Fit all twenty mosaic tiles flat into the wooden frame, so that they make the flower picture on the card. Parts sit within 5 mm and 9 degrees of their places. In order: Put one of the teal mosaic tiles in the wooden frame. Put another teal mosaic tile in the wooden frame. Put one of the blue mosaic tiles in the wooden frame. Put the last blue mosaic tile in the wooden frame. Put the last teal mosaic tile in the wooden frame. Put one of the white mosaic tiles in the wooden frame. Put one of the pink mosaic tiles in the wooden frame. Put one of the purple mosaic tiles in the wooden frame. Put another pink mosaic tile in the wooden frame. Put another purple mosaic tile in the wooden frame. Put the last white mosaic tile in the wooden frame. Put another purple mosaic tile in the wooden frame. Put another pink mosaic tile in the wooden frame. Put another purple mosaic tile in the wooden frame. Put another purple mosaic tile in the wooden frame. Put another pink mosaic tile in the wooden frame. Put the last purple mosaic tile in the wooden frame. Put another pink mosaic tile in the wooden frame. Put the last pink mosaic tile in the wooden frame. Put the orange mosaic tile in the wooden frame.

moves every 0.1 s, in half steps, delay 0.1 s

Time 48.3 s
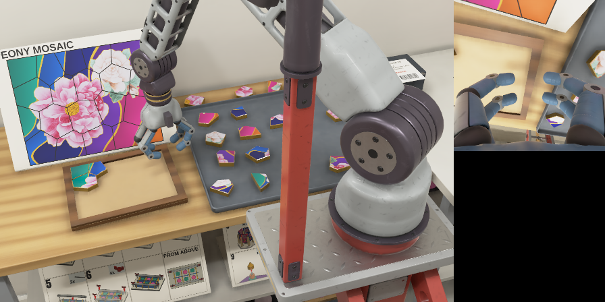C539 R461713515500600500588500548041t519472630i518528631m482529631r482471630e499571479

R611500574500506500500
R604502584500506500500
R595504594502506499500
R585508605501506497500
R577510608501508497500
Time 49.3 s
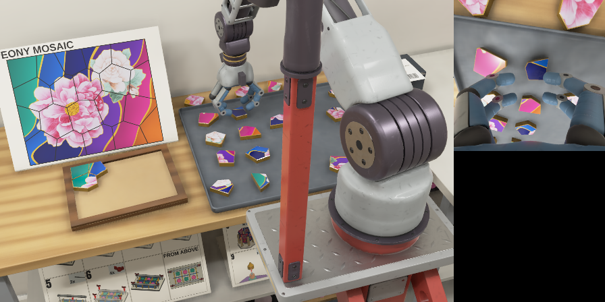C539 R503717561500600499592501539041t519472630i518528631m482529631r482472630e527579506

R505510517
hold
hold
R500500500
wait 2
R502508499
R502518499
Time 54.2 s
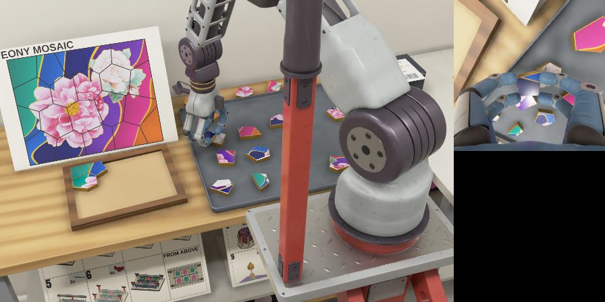C539 R481715526500600500550500587032t519475631i518523630m482521630r482478631e511569489

R417500455498460501500
R415500460498460501500
R411500466500462500500
R408502474500462500500
R408502483498460501500
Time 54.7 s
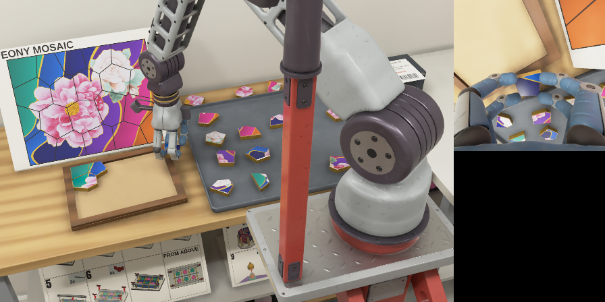C539 R460715515500600500517500599032t519475631i518523630m482521630r482478631e499572480

R408504488499460503500
R407504492501462502500t500504498m500495499r500506498
R408506498500462500500
R418506503500466500500
R432506503501472502500
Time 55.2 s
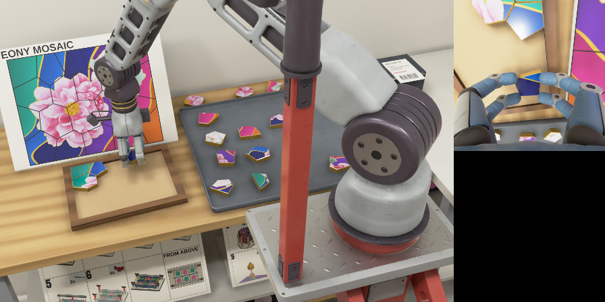C539 R436716512500600500482500598031t519475630i518523630m482521631r482478631e488582476

R453504503501480502500
R471504504500488500500
R488502503
R496500502501498502500
hold
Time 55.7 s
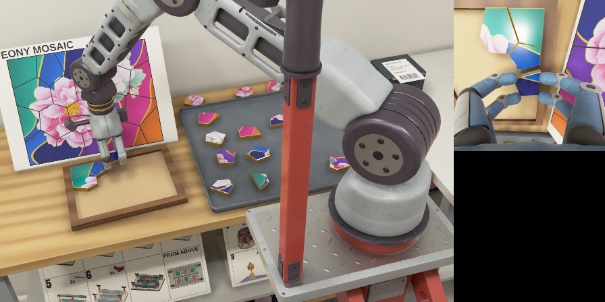C539 R425717513500600500466500594031t519475630i518523630m482521631r482478631e483589476

hold
hold
R500500500499502498500
R498502501500502496500
R498504501502502495500
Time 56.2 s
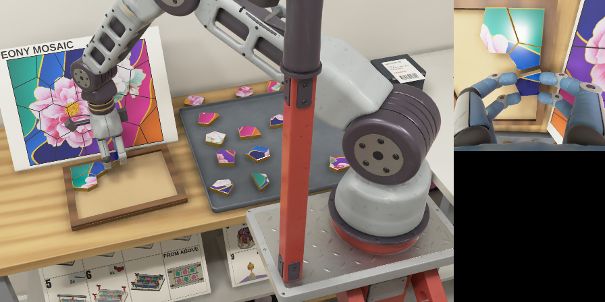C539 R425717513500600500467500594031t519475630i518523630m482521631r482478631e483588476

R500508500
R500510500
R500510500
R500508500
R499508498
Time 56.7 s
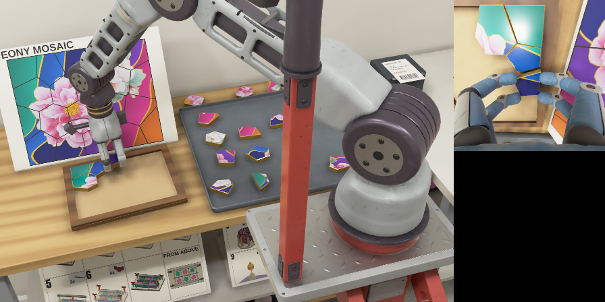C539 R425719513502600501467500594031t519475630i518523630m482521631r482478631e482590476

R499508498
R499506498
R498506501
R496504502
hold
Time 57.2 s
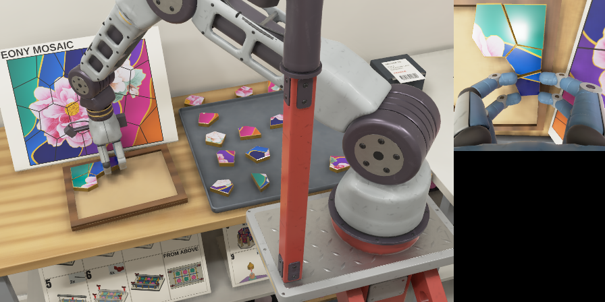C539 R425721512502600501467500594031t519475630i518523630m482521631r482478631e481592476

hold
R500500500
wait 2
Rt500502499i500497499m500497499r500502500
Rt500499500i500499500m500499500r500501500
R500498500i500501500m500501500r500499500
Rt500499500
Rt500499500i500502500m500502500r500498500
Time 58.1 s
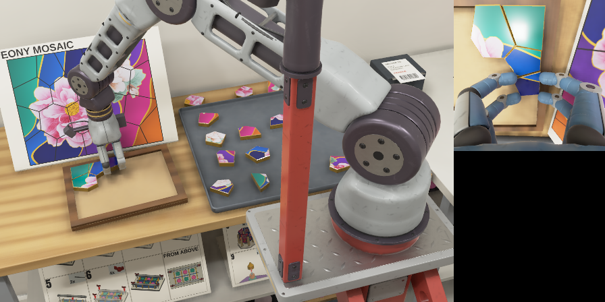C539 R424721513502600501467500594032t519475630i518522630m482521631r482478631e481592476

Rt500496500i500505500m500506500r500494500
Rt500494500i500507500m500508499r500492499
Rt499496500
hold
Rr500499500
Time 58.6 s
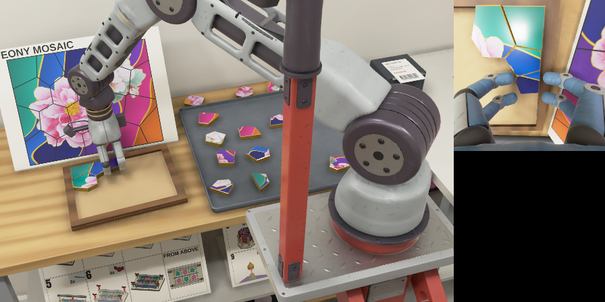C539 R424721513502600501467500594044t519469630i518529630m482529631r482471630e481592476

hold
R500498500
R500496500499500503500
R503492501
R513488499497496503500
R526482495499490503500
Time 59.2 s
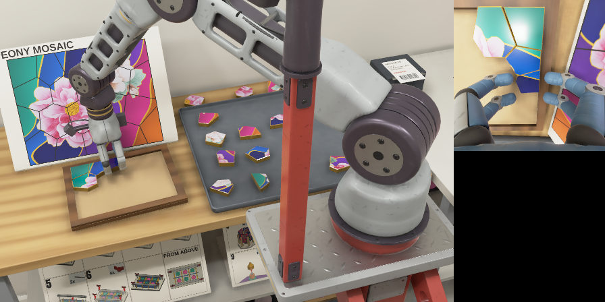C539 R425720513501600501467500594045t518469630i518530630m482530630r482470630e482591476

R554478490499480503500
R583478481500468500500
R612478478500458500500
R630482474500450500500
R639486473499446498500
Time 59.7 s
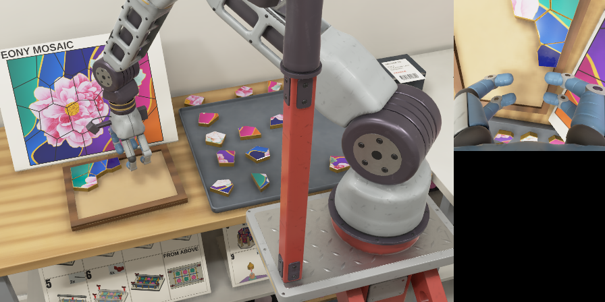C539 R441715509500600500447500585045t518469630i518530630m482530630r482470630e490578475

R640492470499446498500
R640498470499446498500
R640504472499446498500
R640508472499446498500
R640510472499446498500
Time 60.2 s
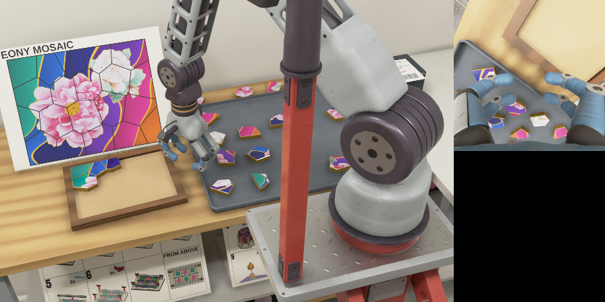C539 R477713502499600500414500551045t518469630i518530630m482530630r482470630e506563476

R634514473501448497500
R622516475502452499500
R600516479500462500500
R572514486499474498500
R541512493499484498500
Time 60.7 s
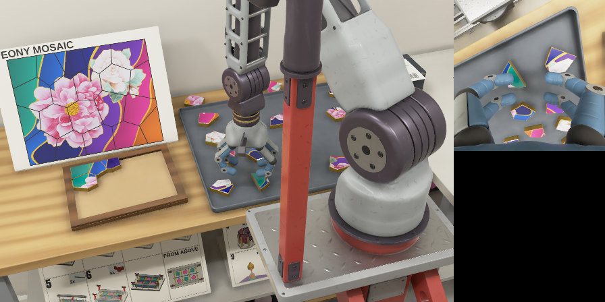C539 R509716495499600500401499511045t518469630i518530630m482530630r482470630e519560483

R518508497499492498500
R504504498
hold
R499500503500500500500
hold
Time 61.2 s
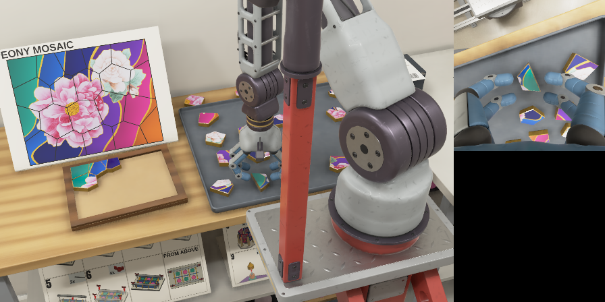C539 R515718494500600500400500503045t518469630i518530630m482530630r482470630e521561486

R500500500
R500504500
R501512502
R500518504
R499520503
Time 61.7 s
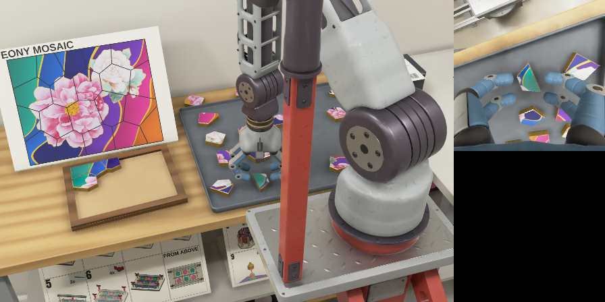C539 R515719494500600500400500503045t518469630i518530630m482530630r482470630e520562487

R501518502
R500512500
R500506500
hold
hold
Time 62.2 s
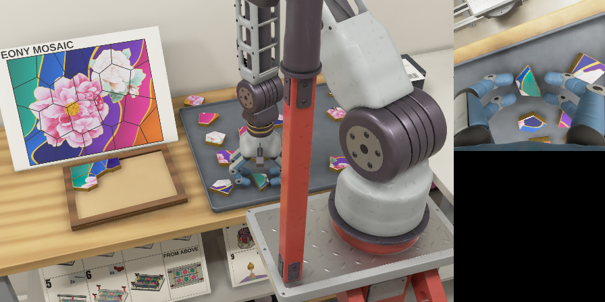C539 R515723495500600500400500503045t518469630i518530630m482530630r482470630e518565490

hold
Rt500505500i500497500m500497500r500503500
Rt500506500i500495500m500495500r500505500
hold
Rt500503500i500495500m500495500r500505500
Ri500495500m500495500r500505500
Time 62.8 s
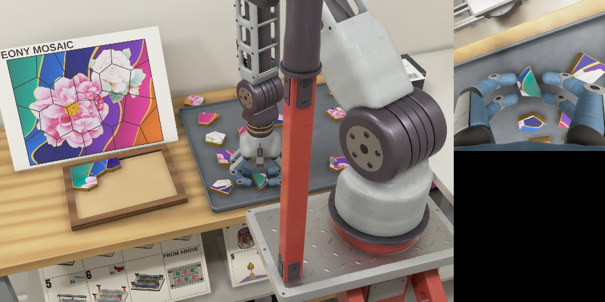C539 R515723495500600500400500503036t518475630i518527630m482527630r482474630e518565490

Rt500502500i500495500m500495500
Rt500502500i500495500m500495500r500505500
Rt500503500i500495500m500495500r500505500
Rt500503500i500495500m500499500r500500501
Rt500498500i500495500m500500499r500499500
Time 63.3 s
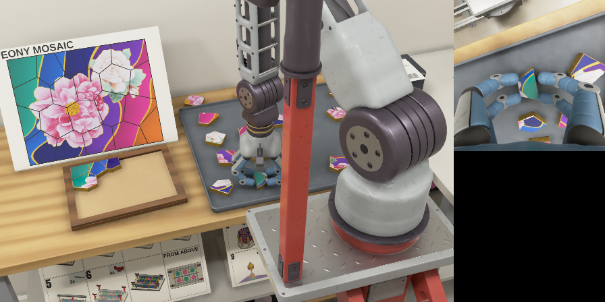C539 R515723495500600500400500503026t518477631i518520630m482522631r482479631e518565490

Ri500495500m500500499
Ri500495500
Ri500495500
Ri500495500
Rt500503499i500499499m500498499r500502499
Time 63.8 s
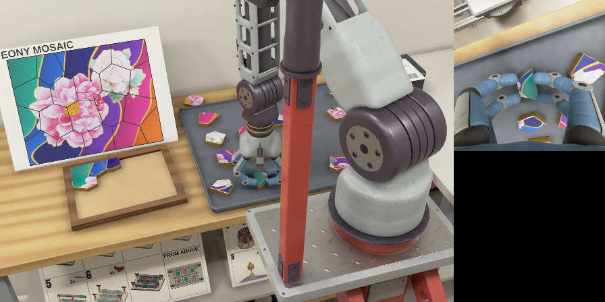C539 R515723495500600500400500503022t518476631i518513631m482521630r482477631e518565490

Rt500506499i500497498m500495499r500506498
Rt500507498i500494496m500492497r500509496
Rt500506498i500492495m500491496r500510496
hold
Ri500491495
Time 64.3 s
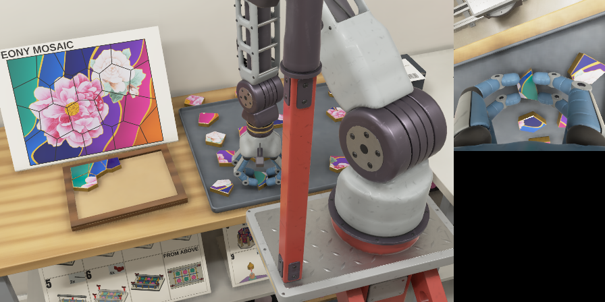C539 R515723495500600500400500503018t518479630i518513631m482521630r482477631e518565490

hold
hold
R500496500
R500492500
R500484500
